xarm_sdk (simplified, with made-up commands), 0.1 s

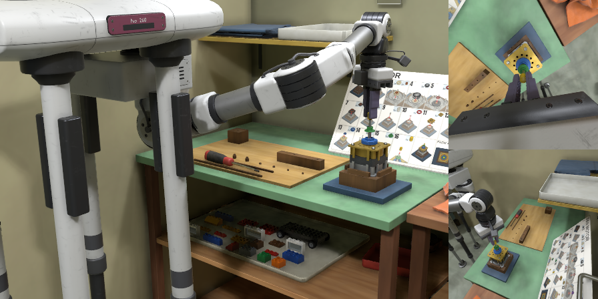R 663 -327 991, -1 1 -100, -48 -88 0, 13. Base. Camera -696 -983 1309, 73 62 -27, 64 -77 -2
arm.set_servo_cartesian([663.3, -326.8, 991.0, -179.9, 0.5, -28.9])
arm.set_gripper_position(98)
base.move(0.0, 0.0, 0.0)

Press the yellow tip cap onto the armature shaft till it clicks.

arm.set_servo_cartesian([663.3, -326.9, 986.1, -179.9, 0.4, -28.9])
arm.set_gripper_position(4)
base.move(-0.1, -0.2, 0.0)
